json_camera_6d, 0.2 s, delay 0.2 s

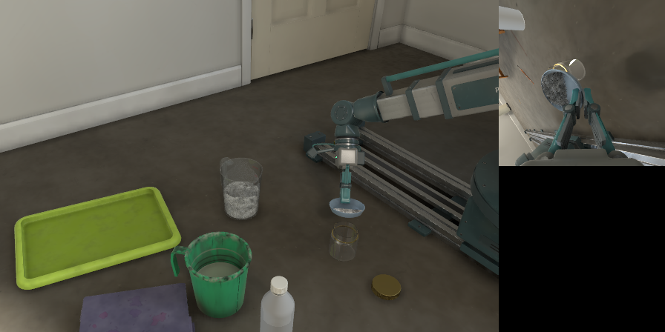R 258 86 1234, -4 100 -4, 7 4 100, 4. Base. Camera 869, 1 -83 -56
{"arm": {"position": [0.258, 0.086, 1.234], "rotation": [-0.997, -0.039, 0.068, 0.066, 0.043, 0.997], "gripper": 0.004}, "base": [0.000, 0.000, 0.000]}

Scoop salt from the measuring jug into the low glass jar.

{"arm": {"position": [0.258, 0.082, 1.231], "rotation": [-0.997, -0.038, 0.070, 0.073, -0.058, 0.996], "gripper": 0.000}, "base": [0.000, 0.000, 0.000]}
